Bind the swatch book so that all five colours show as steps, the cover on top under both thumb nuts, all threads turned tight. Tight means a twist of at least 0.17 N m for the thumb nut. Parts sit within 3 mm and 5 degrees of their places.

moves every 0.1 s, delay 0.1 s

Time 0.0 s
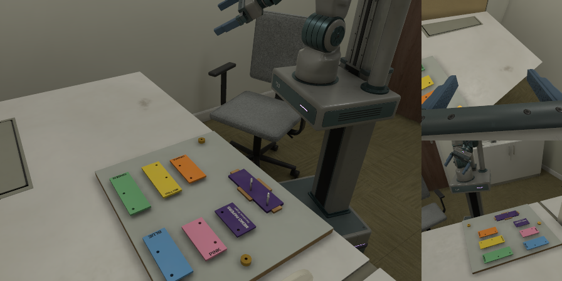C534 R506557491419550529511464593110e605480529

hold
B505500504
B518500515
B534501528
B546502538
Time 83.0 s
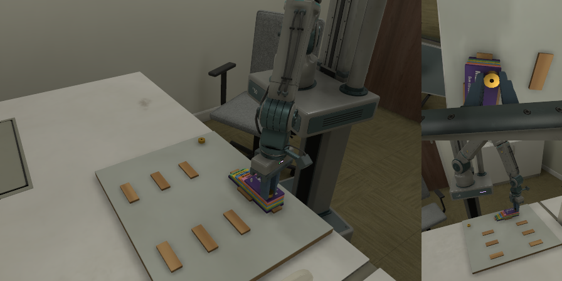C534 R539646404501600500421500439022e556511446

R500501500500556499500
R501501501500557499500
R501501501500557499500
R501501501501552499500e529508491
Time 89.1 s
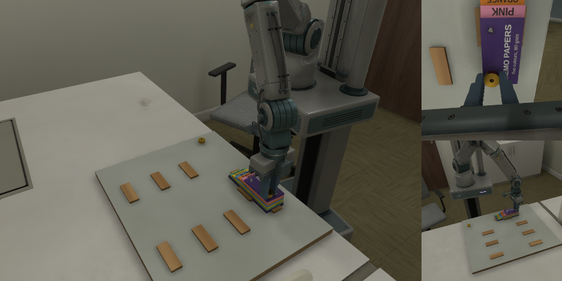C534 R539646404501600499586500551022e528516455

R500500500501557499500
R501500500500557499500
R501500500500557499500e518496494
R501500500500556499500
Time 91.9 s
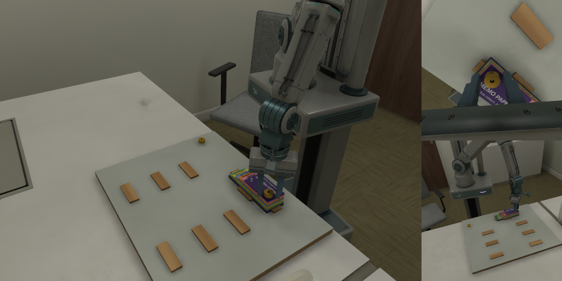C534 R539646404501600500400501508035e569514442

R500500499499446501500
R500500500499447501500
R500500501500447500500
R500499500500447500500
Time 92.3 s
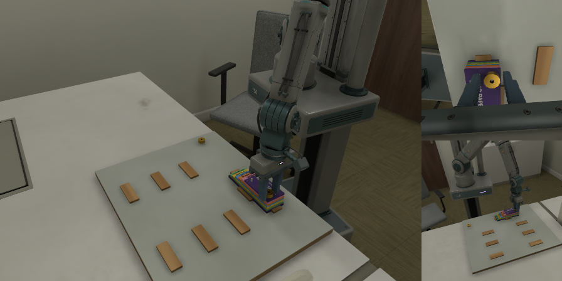C534 R539646404500600499424500435035e561512444

R499499500500447500500
R500500500500446500500
R500500500500446501500
R500500500500447501500
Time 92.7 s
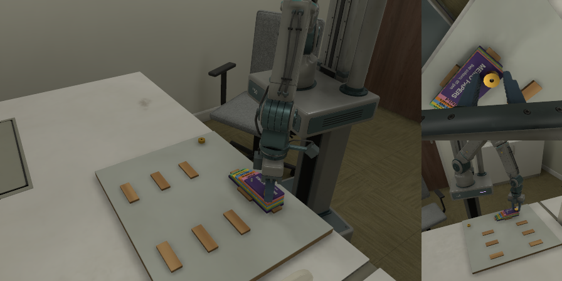C534 R539646404501600500493500400035e553511447

R500500500500447500500
R500500500500447500500
R500500501500447500500
R500500501500447500500
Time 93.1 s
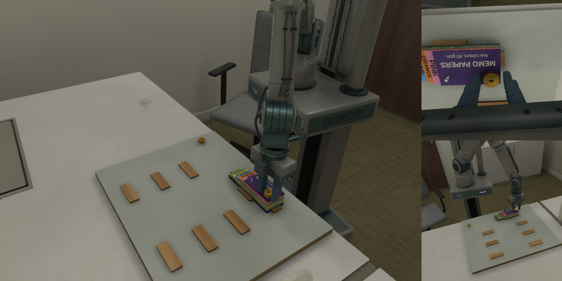C534 R539646404501600500565499424035e545512449

R500500500499447500500
R500500500499447501500
R500500501500447501500
R500500501500447501500
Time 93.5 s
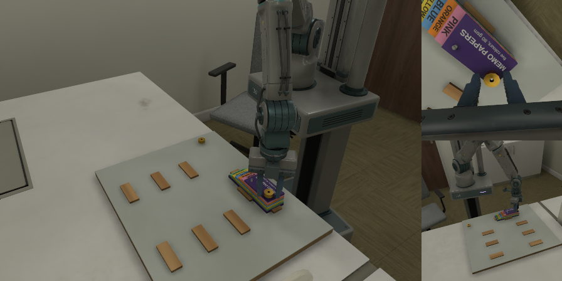C534 R539646404501600499600499493035e537513452

R499500500500447500500
R500500500500446500500
R500500500500450501500
R500500500500468501500
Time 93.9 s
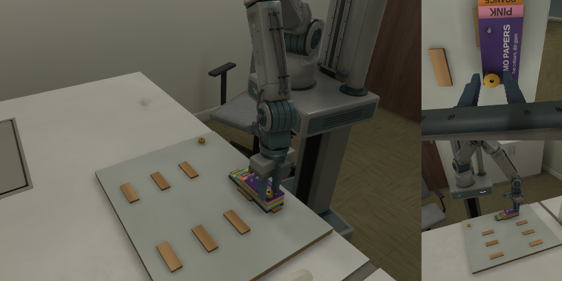C534 R539646404501600500576499565035e528516455

R500500500500492500477
R500500500500521499500
R500500500500543499500e513494496
R500500500500553500500
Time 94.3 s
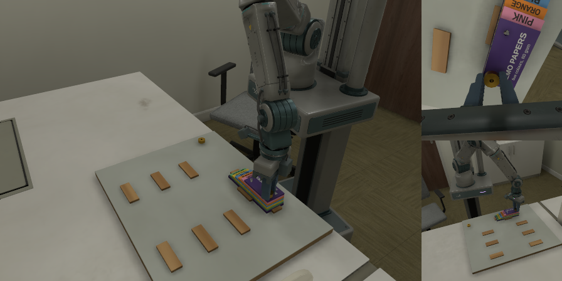C534 R539646404501600500564499576022e527517456

R500500500500555500500
R500500500500556499500
R500500500500556499500
R501500500500555499500
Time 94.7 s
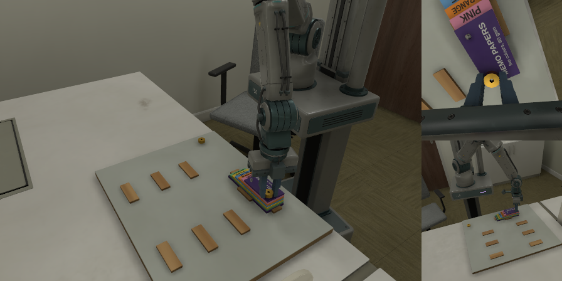C534 R539646404501600500600499508022e535514453

R501500500500554499500
R501500500500555499500
R500500500500555499500
R500500500500555499500
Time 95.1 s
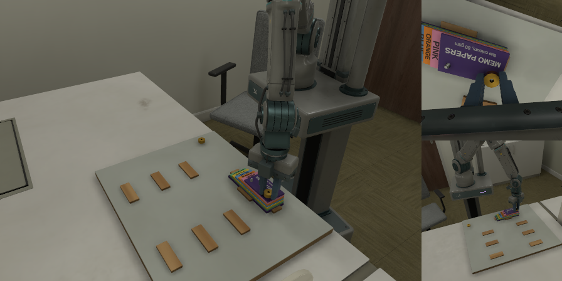C534 R539646404500600500574500433022e544512449

R500500500500555499500
R500500500499555499500
R500500500499554499500
R500500500500554499500e515501495
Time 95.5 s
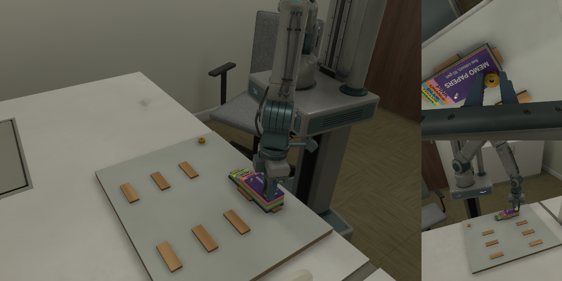C534 R539646404501600500503500400022e553512447

R501500500500555499500
R501500500500555499500
R501500500500555499500
R501500500500555499500
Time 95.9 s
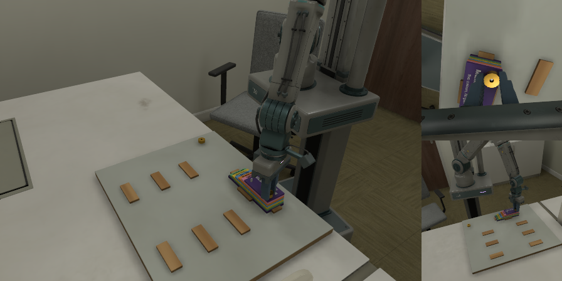C534 R539646404501600500430501429022e560512444

R500500500500553499500
R500500500500542500500
R500500500500529500500
R500500500500516500500
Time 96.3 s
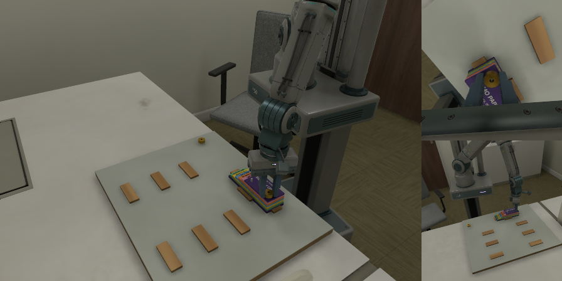C534 R539646404501600500400501493022e568514442

hold
hold
R501500500500501500524
hold
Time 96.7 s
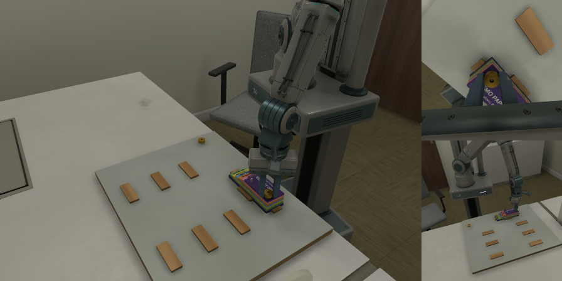C534 R539646404501600499400501506022e570514442

hold
hold
hold
R500495501
R499489502500498500500
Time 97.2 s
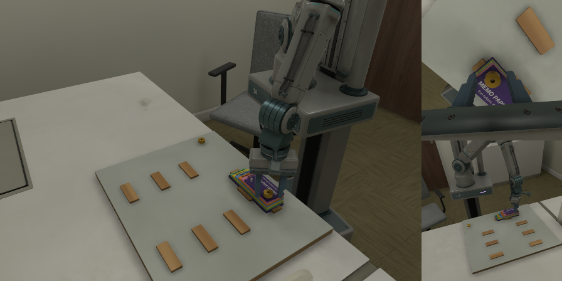C534 R539646404501600499400501507046e570514442

R495484508500491500500
R490484516500482500500
R483490529500470500500
R477498539500459500500
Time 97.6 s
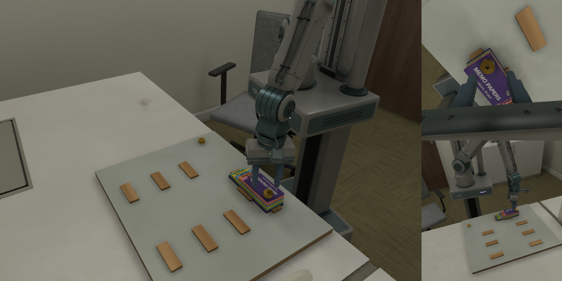C534 R536640408501600499401501489046e568509446

R473503544500452500500
R472505546500449500500
R473506547500449500500
R473506547500449501500
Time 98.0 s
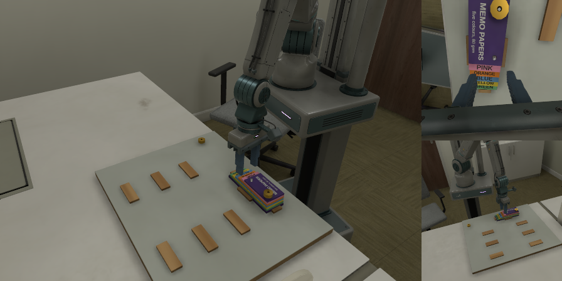C534 R525641427501600499431500427046e551504456

R472506547500448501500
R472506547500448500500
R472506547500449500500
R472505547500449501500
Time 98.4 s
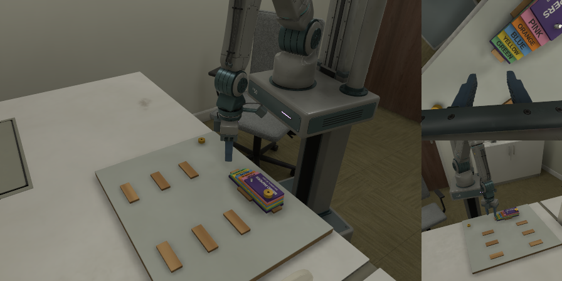C534 R514644447501600499500499400046e533502468

R473506547501449501500
R473506547501449500500
R472506547500449500500e468505546
R473506546500451501500e471506547
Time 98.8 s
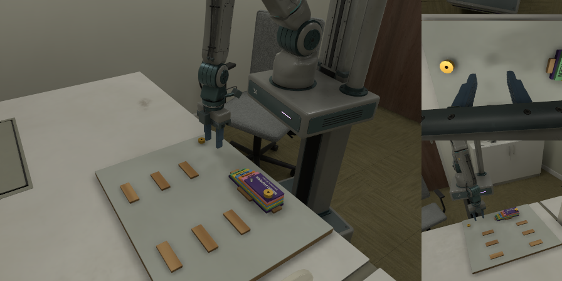C534 R502646467501600500568499427046e519503484

R478508539500459501500e477507538
R483509529500468500500e483509526
R490509517500481500500e489508512
R496507507501492501500e494505502
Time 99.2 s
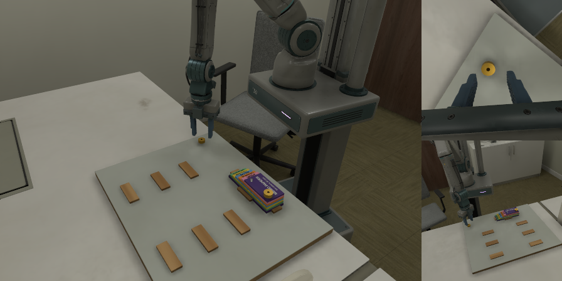C534 R494650481502600499596498474046e509506501

R499504502501498501500e498503497
Re500500497
R500499500500500500500
hold
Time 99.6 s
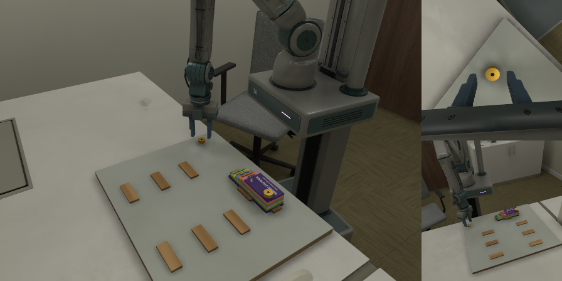C534 R493651482501600500597499477046e507507501

R500500500
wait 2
R500504500500500500489
R501509500500499500500
R501511500
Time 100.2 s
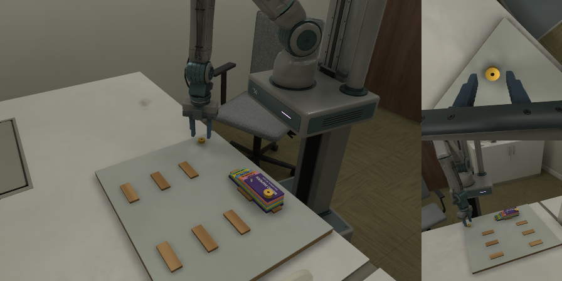C534 R493652482501600500597499478035e507508500

R501510500
R500507500
R500505500
hold
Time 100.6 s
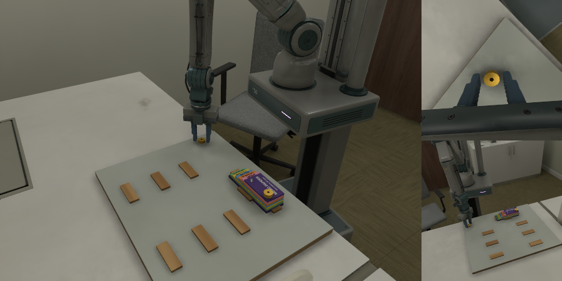C534 R494656482501600500598499478035e505511496

hold
hold
R500500500500500500477
hold
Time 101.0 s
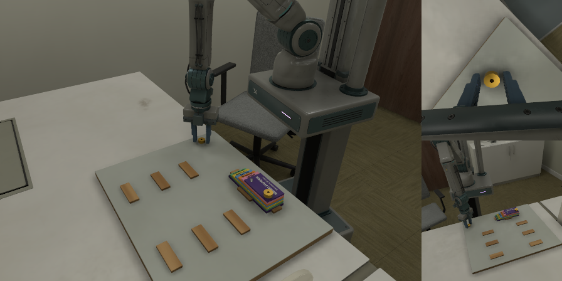C534 R494656482501600500598499478035e505511496

hold
hold
R500497500500499500500
R501492499500498500500
R503487496500492501500
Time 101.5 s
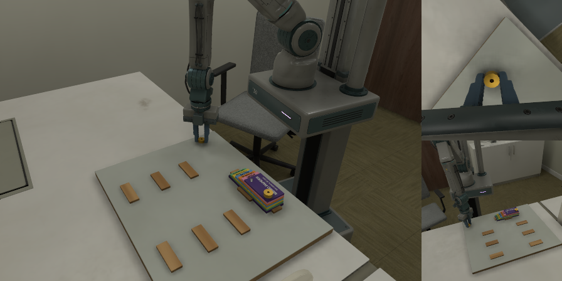C534 R494656482501600500598499479023e505511496

R506484490500482500500
R511485481500470500500
R514489475500459500500
R517492471500451500500
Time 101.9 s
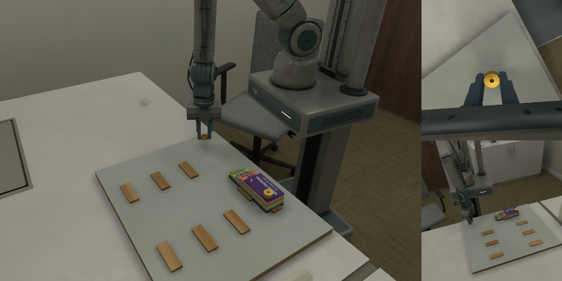C534 R497650477500600500599500512023e508507499

R518494469500448500500
R518495470500448500500
R518495469500448500500
R518494469500448500500
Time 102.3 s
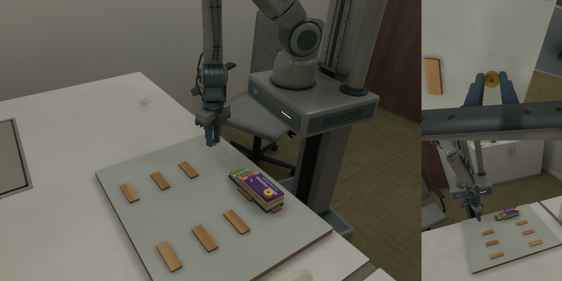C534 R504647464501600500564499577023e508507498

R518494470500448500500
R518495470499448500500
R518495469499448500500
R518494469500448500500
